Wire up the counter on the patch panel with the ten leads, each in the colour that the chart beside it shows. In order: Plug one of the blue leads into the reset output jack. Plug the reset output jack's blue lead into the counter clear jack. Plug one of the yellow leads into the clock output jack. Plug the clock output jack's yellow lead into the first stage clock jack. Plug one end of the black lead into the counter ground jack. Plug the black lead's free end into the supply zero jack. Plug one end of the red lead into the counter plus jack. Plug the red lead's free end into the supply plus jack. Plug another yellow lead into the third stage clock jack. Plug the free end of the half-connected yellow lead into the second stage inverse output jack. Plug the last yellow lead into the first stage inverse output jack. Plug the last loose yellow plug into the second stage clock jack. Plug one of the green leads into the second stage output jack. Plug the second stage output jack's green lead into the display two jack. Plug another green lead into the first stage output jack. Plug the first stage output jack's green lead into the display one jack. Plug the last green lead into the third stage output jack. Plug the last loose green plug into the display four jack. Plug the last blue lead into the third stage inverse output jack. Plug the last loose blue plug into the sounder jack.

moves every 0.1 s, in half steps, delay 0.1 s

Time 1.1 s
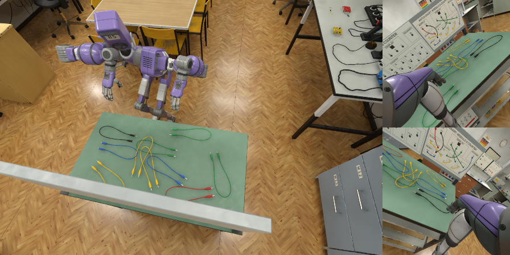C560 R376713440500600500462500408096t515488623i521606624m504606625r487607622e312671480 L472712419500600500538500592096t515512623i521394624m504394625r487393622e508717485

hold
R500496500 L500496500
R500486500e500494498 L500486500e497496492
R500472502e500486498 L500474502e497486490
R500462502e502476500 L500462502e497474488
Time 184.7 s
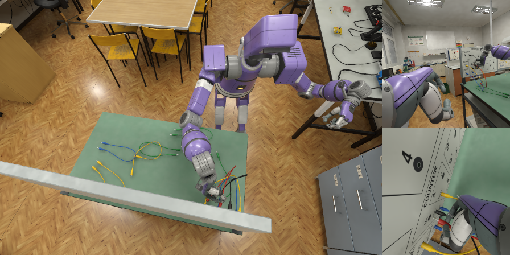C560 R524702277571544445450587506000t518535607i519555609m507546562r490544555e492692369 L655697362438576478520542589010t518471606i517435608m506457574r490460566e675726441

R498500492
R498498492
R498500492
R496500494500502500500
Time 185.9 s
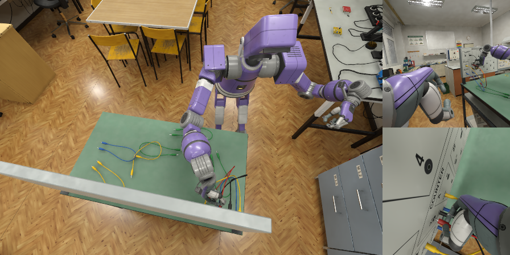C560 R523702274571543445451587504000t519535607i519555609m507546562r490544555e493690368 L655697362438575478520542589010t518471606i517435608m506457574r490460566e675726441

R498498496498504500500t502516490i503485489
R494498492494508502500t502512494i503489493e492500504
R494498486492510502500t502513492i503487491
R494498484492510502500t502516491i503485490
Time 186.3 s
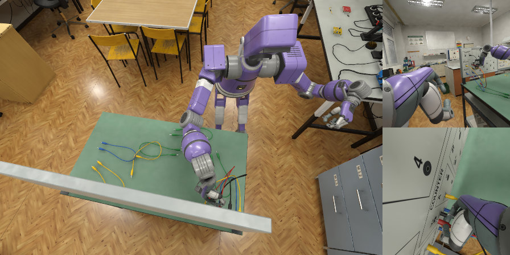C560 R522702273568542440450586504000t519535607i518556609m507546562r490544555e493690368 L655697363438575478520542589010t518471606i517435608m506457574r490460566e675726441

R498500486496508500500t502518489i504483488
Rt503520487i505481486
Rt504522485i505478483
R500498494498500500500t505524484i506477482
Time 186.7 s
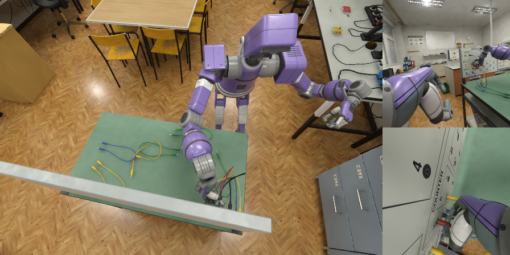C560 R522702272566541437450586504000t517536606i518556609m507546562r490544555e493691368 L655697363438575478520542589010t518471606i517435608m506457574r490460566e675726441

hold
hold
hold
R500500498t504519488i505481486
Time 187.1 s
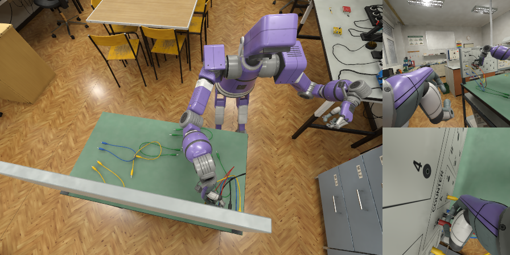C560 R522702272566541437450586504000t518536606i518556609m507546562r490544555e493691368 L655697363438575478520542589010t518471606i517435608m506457574r490460566e675726441

R502500502500498500500t501508496i501492495
Rt500499500i500501500
R502500502t499499500
R502500506t500498500i500502500
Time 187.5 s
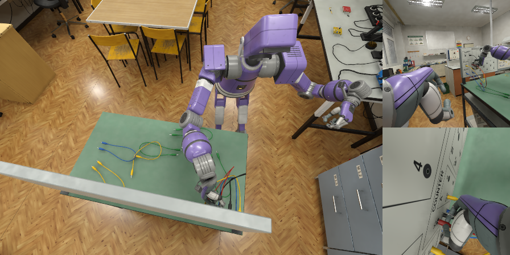C560 R522702272566541437450586504001t518535607i518557609m507546562r490544555e493691369 L655697362438576478520542589010t518471606i517435608m506457574r490460566e675726441

R504502512t500497500i500502500
R504500516t499495499i499506499m500500501r500499501
R504500516t499495500i499506499m500499505r500498505
R502502512t500499500i500504499m500499506
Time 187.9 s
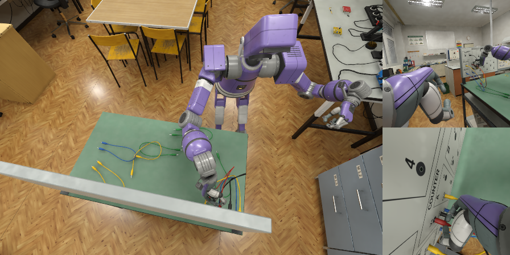C560 R523702274566541437450586504008t518531606i518561609m507546563r490543556e491692370 L655697362438575478520542589010t518471606i517435608m506457574r490460566e675726441

R502502508i500501499m500500506r500499505
Rt500502500m499500506r500499505
Ri500499500m499499505r500499505
Rm500499504r500499504
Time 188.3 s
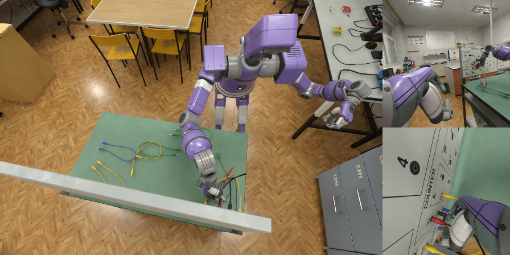C560 R523702276566541437450586504008t518531606i518563608m506544572r490541564e490694370 L655697362438575478520542589010t518471606i517435608m506457574r490460566e675726441

Rt500504500i500495500m500499503
R502500500
Rt500504500i501495500
Ri501495500
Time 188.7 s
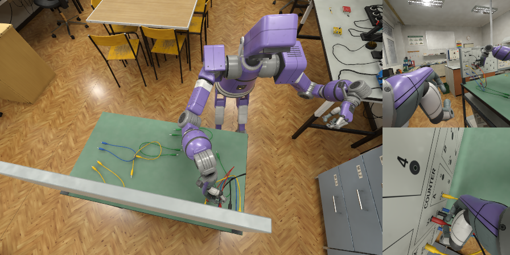C560 R524702276566541438450586504002t518534607i518559608m506543574r490541566e490694370 L655697362438575478520542589010t518471606i517435608m506457574r490460566e675726441

Rt500502500i501495500
Rt500502500i500495500
Rt500502500i500495500
Rt500498500i500499500
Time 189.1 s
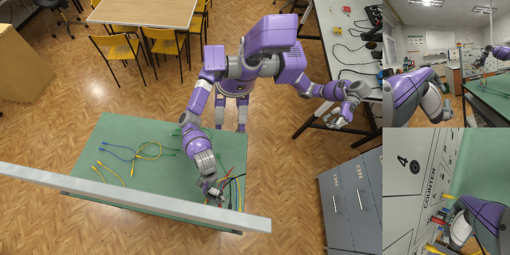C560 R523702276566541438450586504000t517536607i519554608m506543574r490541566e490694370 L655697362438575478520542589010t518471606i517435608m506457574r490460566e675726441

Rt501505497i502493496m500500499r500500499
Rt502513492i503487491m500500497r500500497
Rt502518489i503484488
Rt502513493i502488492m500500497r500500497
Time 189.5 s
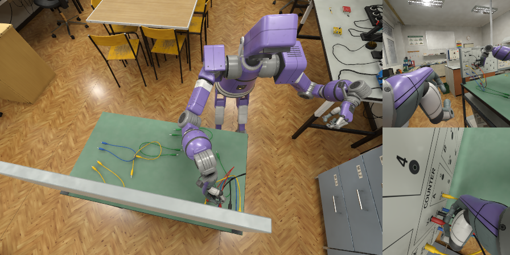C560 R523702276566541438450586504000t518537606i519553608m506543572r490541564e490694370 L655697362438575478520542589010t518471606i517435608m506457574r490460566e675726441

R498500496t501510495i502489494m500500497r500500497
R498500490t501507497i502492496m500500497
R496500484t501508496i502491495m500500497r500501497
R494498480t501510495i501489493m500500497r500501497
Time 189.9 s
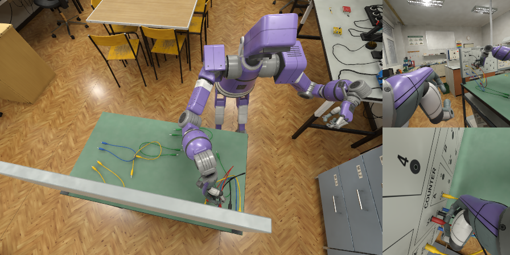C560 R524702275567541438450586504000t518537606i522553609m506543568r490541560e491693370 L655697363438575478520542589010t518471606i517435608m506457574r490460566e675726441

R494498478t502512494i500487491m500500497
R494500476t503513493i502486490m500500497r500501497
R494500474t504514492i503484489m500500497
Rt504516491i504483488m500501498
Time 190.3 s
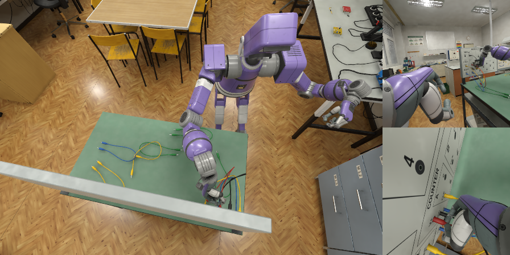C560 R523702274567542438450586504000t516538605i519553608m506543565r490542557e492692369 L655696363438575478520542588010t518471606i517435608m506457574r490460566e675726441

Rm500501498r500501499
Rm500501499
Rm500501499
R494500482t504514493i503485490m500500501r500500501 L494504488
R500500494500500500500t503505497i501495495m500500502r500498504 L486506482502498500500
R502500500t502495501i499507499m500500506r500499505 L470510468502492500500
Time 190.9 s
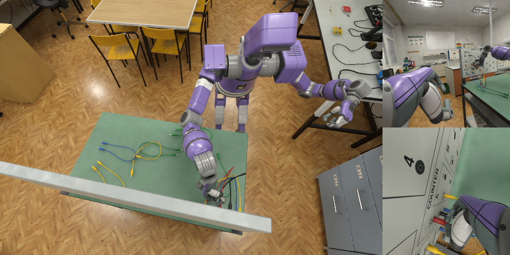C560 R523702274566542438450586504000t516538605i519553608m506545563r490543556e492693369 L654697363438575478520542589010t518471606i517435608m506457574r490460566e674726440

R502500502500498500500t502491503i499511500m500499507r500497507 L453514453502486502500
Rt502490504i499512501m500499505r500498507 L439518439504480502500
Rt500494502i499507501m500500502r500499505 L427524423506474502500
R498498506t500498500i500502500m500500504r500500503 L417528415508466502500e489508456
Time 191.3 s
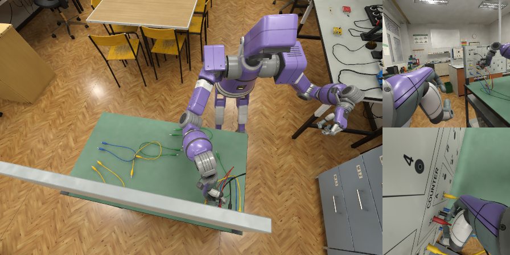C560 R524702274566542438450586504008t518531607i518563608m506544570r490540563e492693369 L646700353440576474511540591010t518471606i517435608m506457574r490460566e674727438

R492494518t500501499i500499500m500500504 L411532409510458502500e475516436
R483488540t500501499 L407534411510452504500e455526419
R475480564500498500500 L405536415510446504500e425536403
R465482587496486498500 L403540425512438504500e392544398
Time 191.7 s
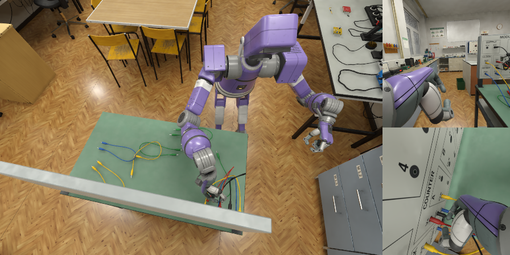C560 R522700279566541438450586504010t518529607i518565608m506544574r490540566e488694372 L628706334447577464485533593010t518471606i517435608m506457574r490460566e669729426

R453486601490464496500 L405538439512434504500
R448494605482448496500e413530589 L405540457514432504500
R451496597474440496500e419524595 L404544475516432504500
R459498583466438498500e439522587 L402546497516434504500
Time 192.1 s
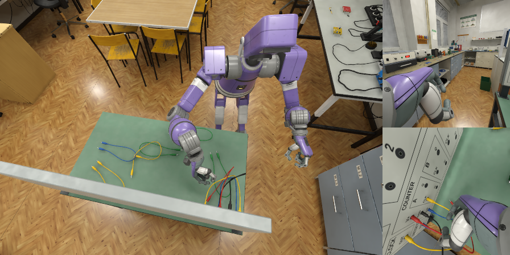C560 R513697299579536450452587487010t518530606i518565608m506544574r490540566e472701386 L609715320464580451443523579010t518471606i517435608m506457574r490460566e644737405

R463500571460438501500 L398550515516432504500
R467502560456444505500 L396548530514438504500e368492482
R471502556452450509500 L395548542512446502500e366490506
R475500554448454511500 L411542541510458502500e372494532
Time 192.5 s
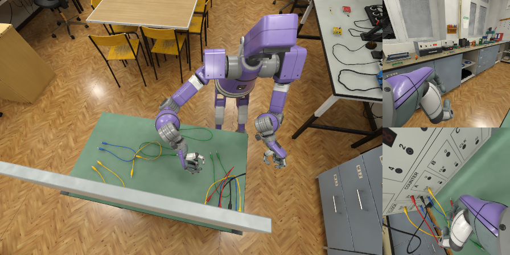C560 R505697316594527480466577445009t518530606i518565608m506544574r490540566e462706403 L589726321486584448412513546010t518471606i517435608m506457574r490460566e614738398

R475500554446458515500 L431530535508472502500e399494537
R475500552444464519500 L460518521504486500500e444494525
R479500550442466521500 L484508508e478498512
R479500552442470525500
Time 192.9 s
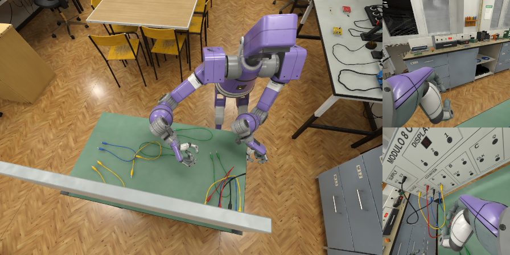C560 R500697328594533497482545413009t518530606i518565608m506544574r490540566e459711415 L574732328496587451404511525010t518471606i517435608m506457574r490460566e593737404

R477498556442474531500e513536542
R477496560442476535500
R477498562445478537500
R475496566449480539500
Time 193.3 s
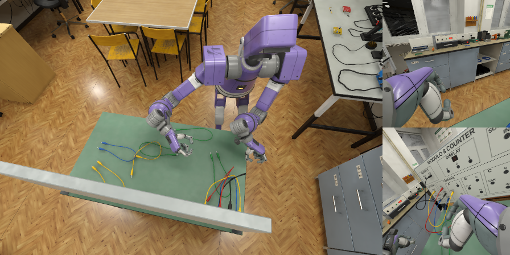C560 R494697340586551497496501400009t518530606i518565608m506544574r490540566e461719425 L573733328497587451404511525010t518471606i517435608m506457574r490460566e593737404

R473496574451480543500
R473496576455484541500
R475498570464488533500
R483500550478490522500
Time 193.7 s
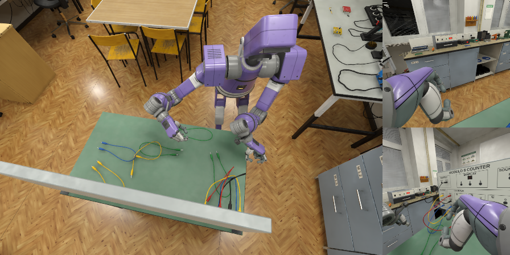C560 R487697354569570483513465407009t518530606i518565608m506544574r490540566e465725435 L573732328497587451404511525010t518471606i517435608m506457574r490460566e593737404

R492500524490494512500
hold
hold
hold
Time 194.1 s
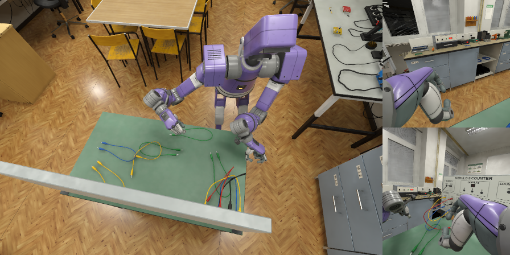C560 R485697361562575478521457412009t518530606i518565608m506544574r490540566e466727438 L573732328497587451404511525010t518471606i517435608m506457574r490460566e593737404

B500499496
B500497485
B499495469
B499492454
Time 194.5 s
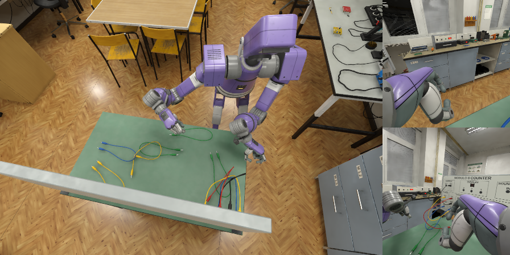C560 R483697362562575478520458412009t518530606i518565608m506544574r490540566e466727440 L571732328496587451404511527010t518471606i517435608m506457574r490460566e591737404

R498500502 B499490442
B499489434
B498489428
B498489431
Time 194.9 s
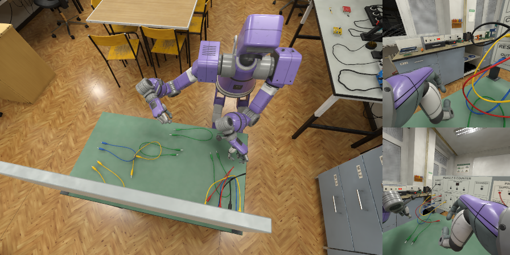C560 R462697381557575466502458409009t518530606i518565608m506544574r490540566e460727463 L542733331487587452411511544010t518471606i517435608m506457574r490460566e575737401

B498489435
B499490443
B499493456
B499496471
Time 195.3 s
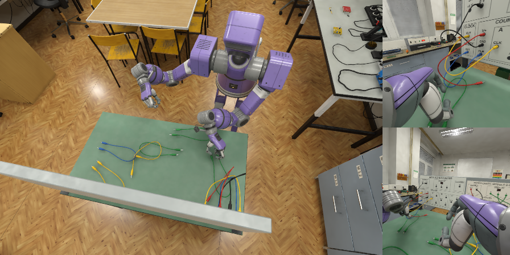C560 R447697401550575457487457410009t518530606i518565608m506544574r490540566e459727479 L518732338479587455420511559010t518471606i517435608m506457574r490460566e564737401

B500498487
hold
hold
hold
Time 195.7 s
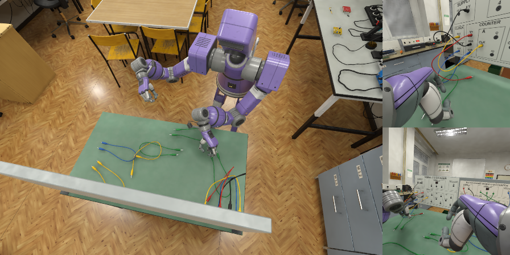C560 R444697408548575454482457411009t518530606i518565608m506544574r490540566e459727485 L511732341476587456423511563010t518471606i517435608m506457574r490460566e560737402

hold
hold
hold
L498508486e506498484
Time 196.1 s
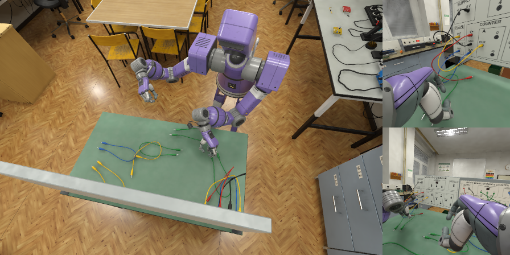C560 R444697408548575455482458411009t518530606i518565608m506544574r490540566e459727485 L511732341476587456423511563010t518471606i517435608m506457574r490460566e560737402

L496516469e513496467
L494524450e517492452
L492530435e520486440
L494530427e523480436
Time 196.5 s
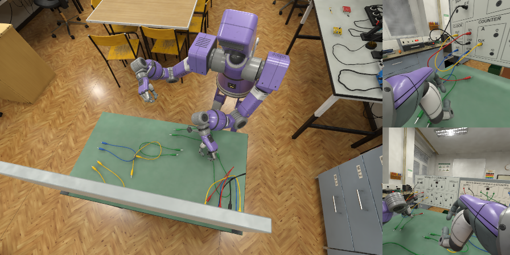C560 R444697408548575455482458411009t518530606i518565608m506544574r490540566e459727485 L510736335477587456423511563010t518471606i517435608m506457574r490460566e562736396

L498528426e523476436
L502526426e524474438
L505522427e523472441
L509518425e519470447
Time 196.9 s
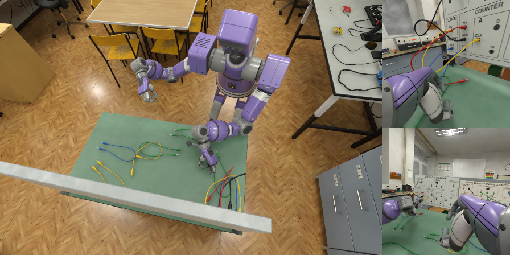C560 R444697408548575455482458411009t518530606i518565608m506544574r490540566e459726485 L510742319477587456423511563010t518471606i517435608m506457574r490460566e567731382

L511514426e514474460
L512510437
L513506452
L508502474
